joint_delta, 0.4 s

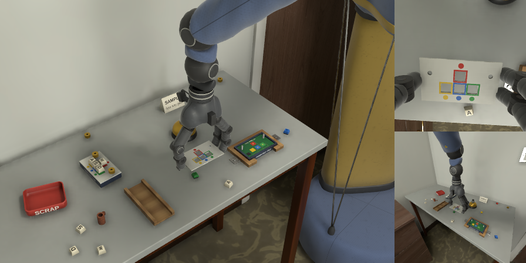R joints 106 23 122 117 50 -4 12, 353 -733 64, 1 -1 -100, -54 84 -1, 103, tips 0 -64 177, 15 62 178, -15 62 178. Torso joints 778. Camera 1293 -825 919, -77 7 -64, 9 100 0

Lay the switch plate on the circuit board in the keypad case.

R497467526623500419445485t500509500i500493500m500493500
